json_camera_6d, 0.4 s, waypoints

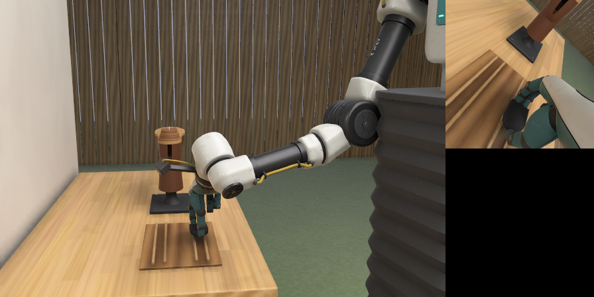R -55 181 1041, 0 98 21, -19 -21 96, 45, tips 15 16 124, 24 76 125, 6 76 125, -10 40 61, -21 40 55. Base. Camera 420, 0 -98 -20
{"arm": {"position": [-0.055, 0.181, 1.041], "rotation": [-0.981, 0.037, -0.190, -0.194, -0.209, 0.958], "gripper": 0.045, "thumb": [0.015, 0.016, 0.124], "index": [0.024, 0.076, 0.125], "middle": [0.006, 0.076, 0.125], "ring": [-0.010, 0.040, 0.061], "little": [-0.021, 0.040, 0.055]}, "base": [0.000, 0.000, 0.000]}

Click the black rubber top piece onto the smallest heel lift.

{"arm": {"position": [-0.083, 0.100, 1.067], "rotation": [-0.905, -0.382, -0.185, -0.083, -0.269, 0.960], "gripper": 0.030, "thumb": [0.016, 0.036, 0.121], "index": [0.023, 0.066, 0.123], "middle": [0.006, 0.067, 0.122], "ring": [-0.009, 0.041, 0.057], "little": [-0.021, 0.041, 0.052]}, "base": [0.000, 0.000, 0.000]}
